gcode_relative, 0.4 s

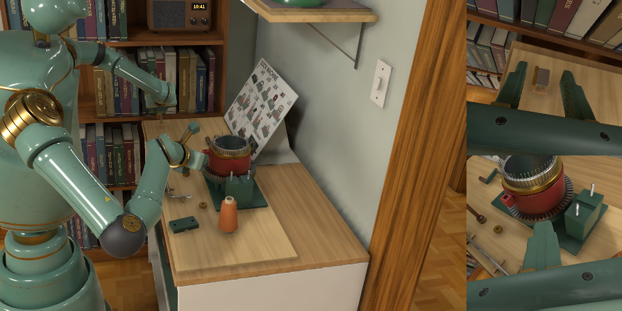R 487 -41 187, 59 63 -50, 73 -69 0, 0. L 407 541 103, -1 79 -62, 100 4 4, 41. Base. Camera 282 -1269 882, 20 85 -48, 98 -20 6

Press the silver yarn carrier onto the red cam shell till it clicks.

T2 G91 G1 X-0.2 Y5.2 Z-15.2
